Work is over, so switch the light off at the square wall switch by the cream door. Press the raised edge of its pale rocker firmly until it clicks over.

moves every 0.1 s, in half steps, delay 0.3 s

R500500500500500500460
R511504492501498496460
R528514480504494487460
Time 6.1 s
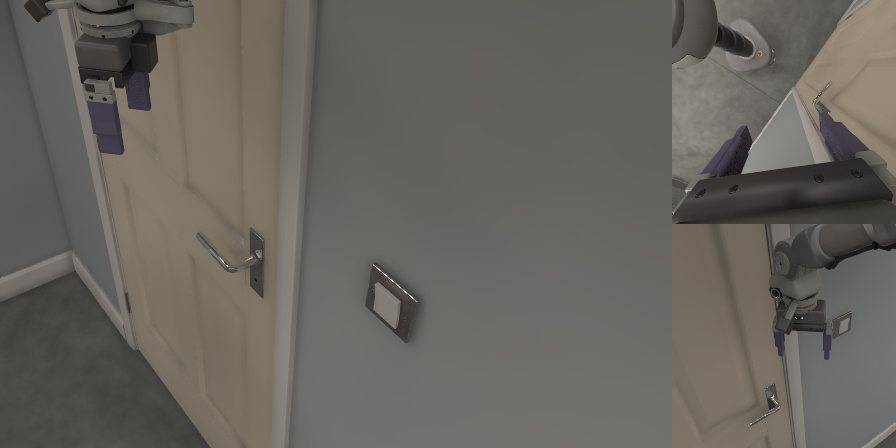C540 R441614424500600500508500600094e387522368

R552526463507486477500
R576538448512480466460
R593544437513476460460
R602548432514474456460
R606550429514474452460
R606550431516474451467
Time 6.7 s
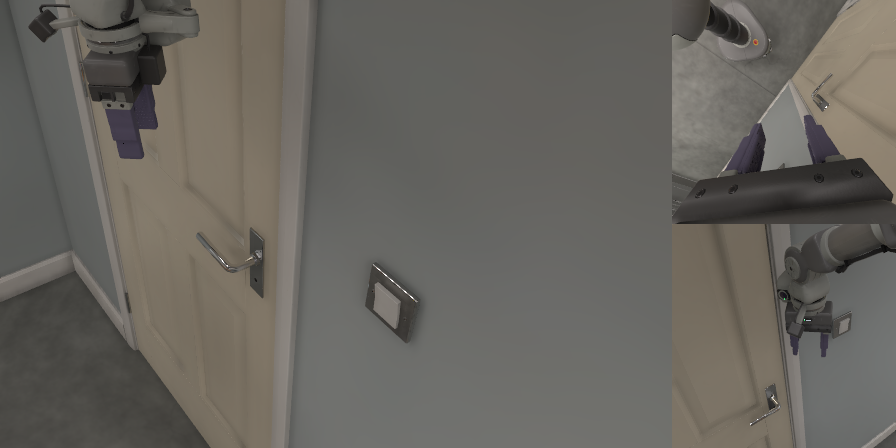C540 R447617420509600503503497600054e386522367

R608550431516474451500
R608550433516472451500
R608552433516472451500
R608552433513474450500
R608550435515474450500
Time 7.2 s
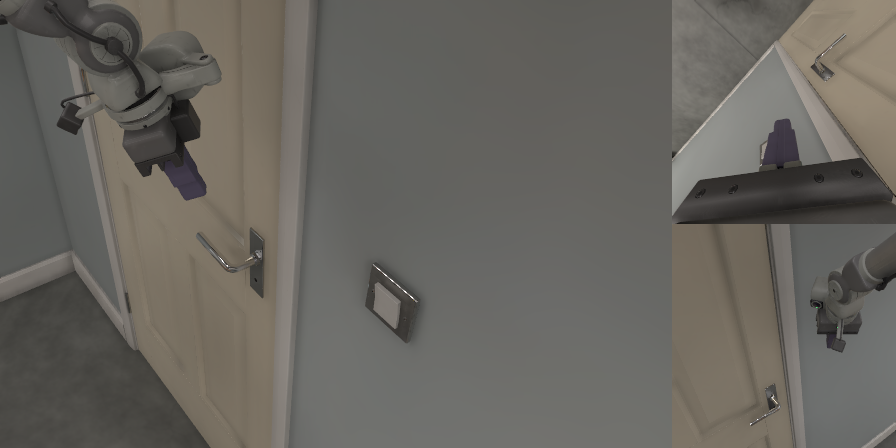C540 R466627408535592516484489598000e388522363

R609548439515474450500
R607548443518474451500
R608548447518474451500
R609550453518472453500e621602391
R610552459518472451500e617618394
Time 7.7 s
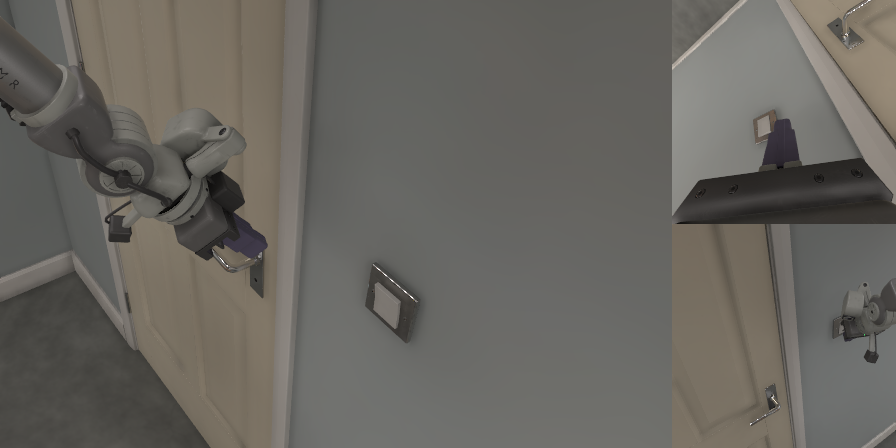C540 R487637396557576532463489592000e406527351

R605554470518474453500
R596552481517476457500
R580546495513480464500
R561536506510484472500
R540524511508490481500
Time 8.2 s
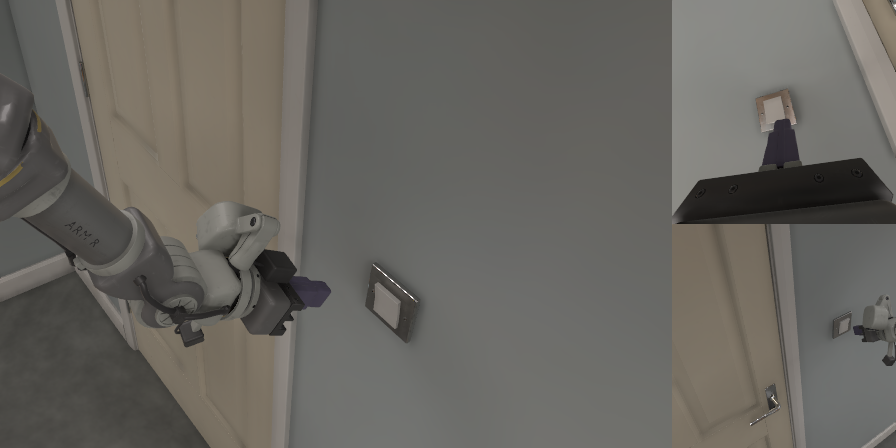C540 R508647387569551550444494583000e429546331

R521514509
R509506505501498494500
hold
R500500500
hold
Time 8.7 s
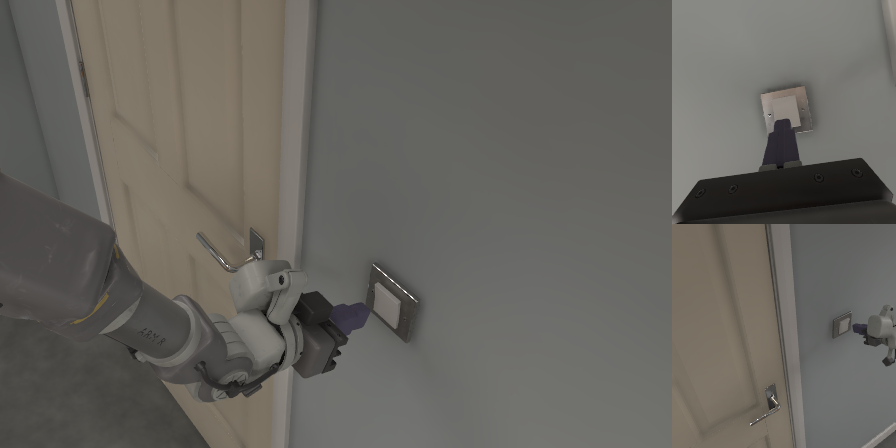C540 R519653387571535561436499576000e440563323

hold
R503500504
R508504511
R517506520
R524508525
R526508527
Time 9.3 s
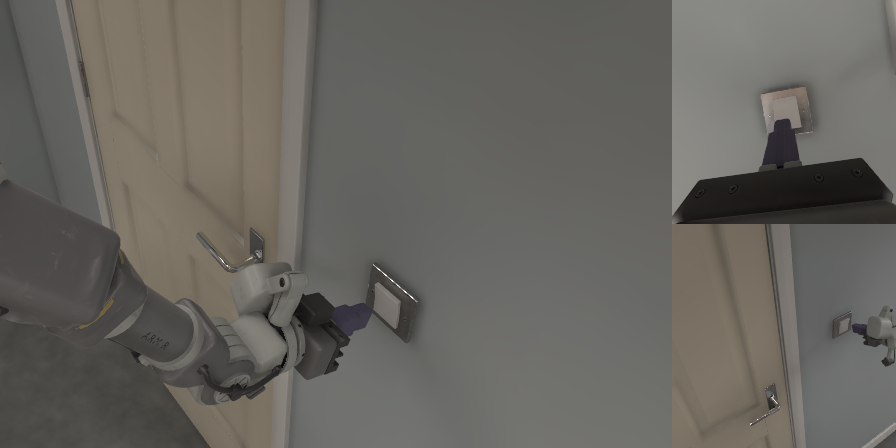C540 R520654388572534561435500576000e440563323

R526506525
R521504523
R521500519
R516500516
R514498514
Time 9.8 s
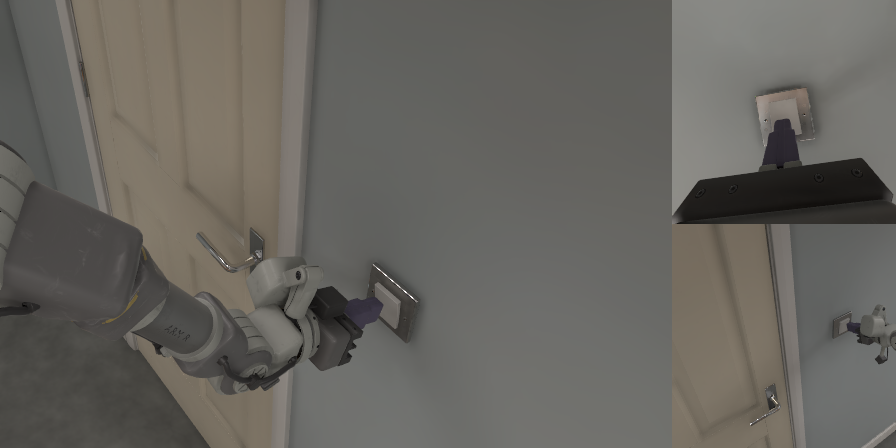C540 R524655392572534561435500576000e443566326

R512498513
R512500511
R509500507
hold
hold
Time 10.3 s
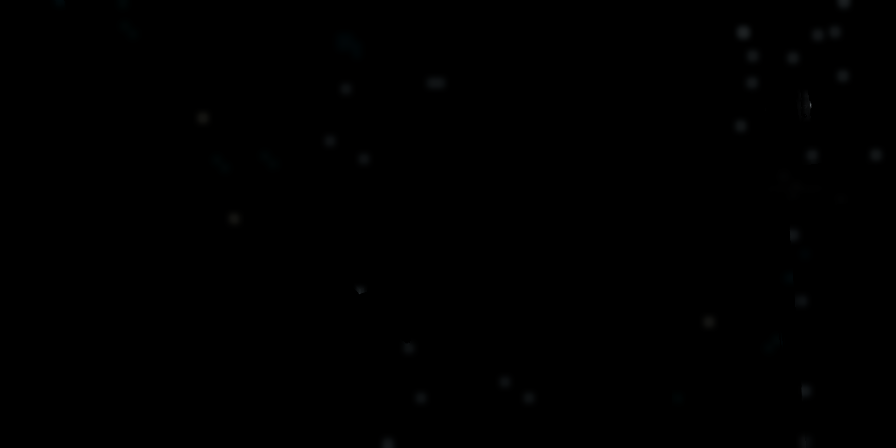C540 R527655395572534561435500576000e444568328

hold
R488500489500500500540
R466500470500500500540
R436500444500500500540
R411498423500500500540
R404498418502500500540
R409498423502500500540
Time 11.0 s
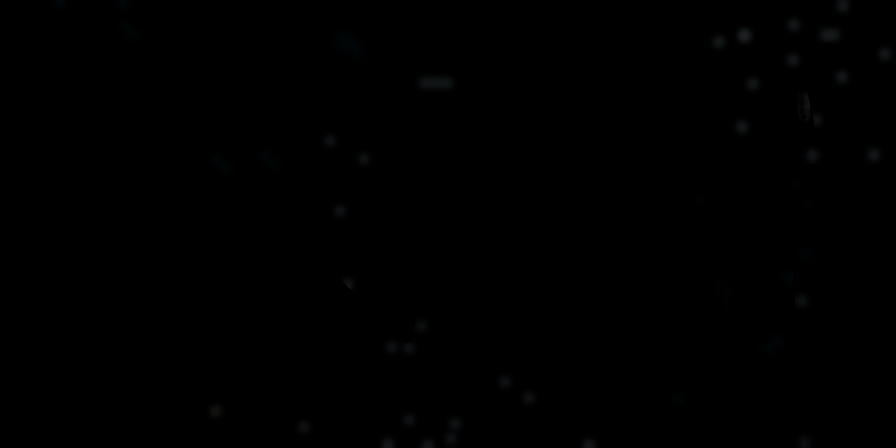C540 R525656394571535561435500576000e444567328

R425500437500500500540
R441500451500500500525
R464500471
R482500484
R493500495
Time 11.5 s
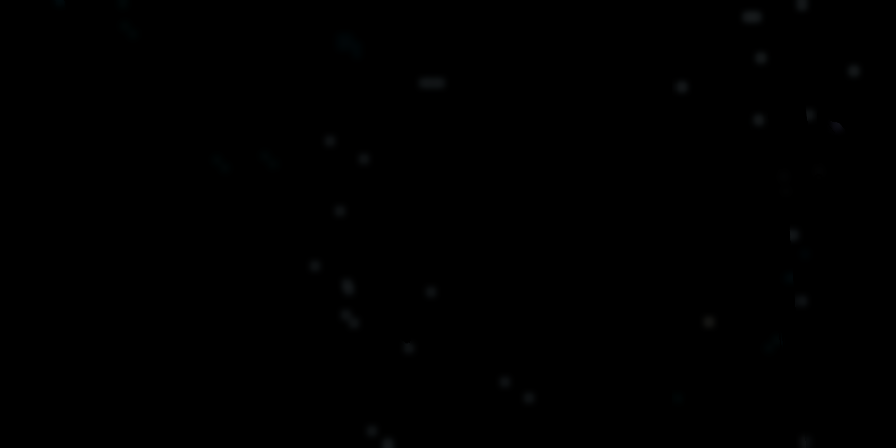C540 R509655379572534560436500576094e437561319

hold
hold
hold
hold
hold
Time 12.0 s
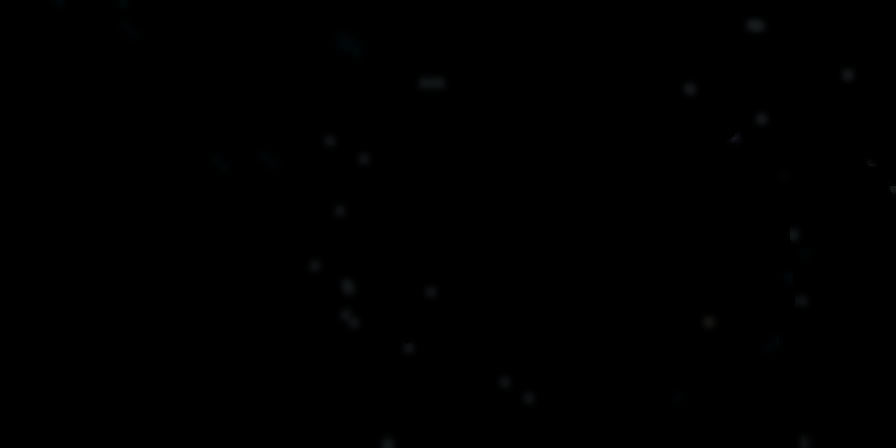C540 R506655377572534561436500576094e435560316

hold
hold
hold
hold
hold
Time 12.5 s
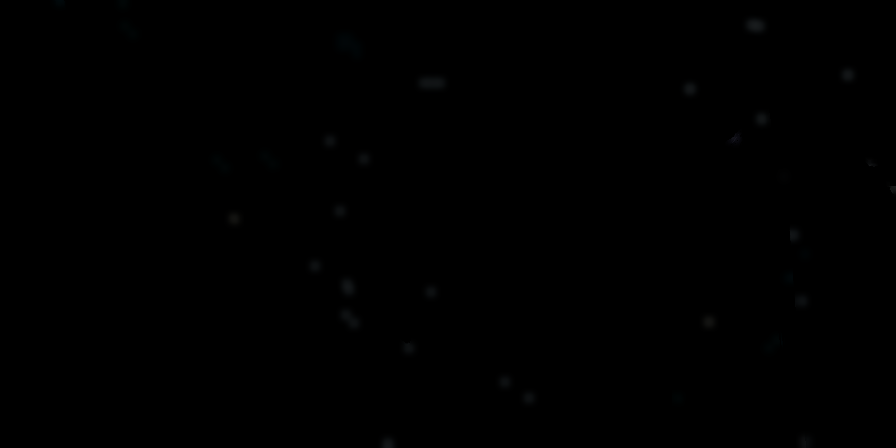C540 R506655376572534561436500576094e435560316

hold
hold
hold
hold
hold
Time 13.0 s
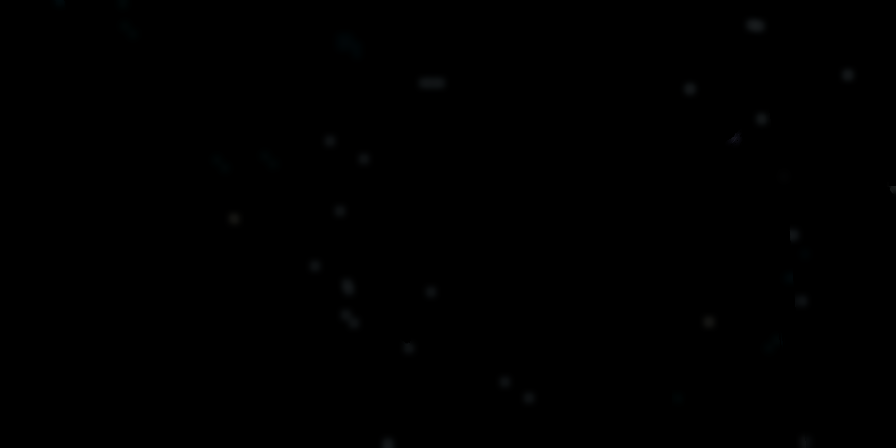C540 R506655376572534561436500576094e435560316

done
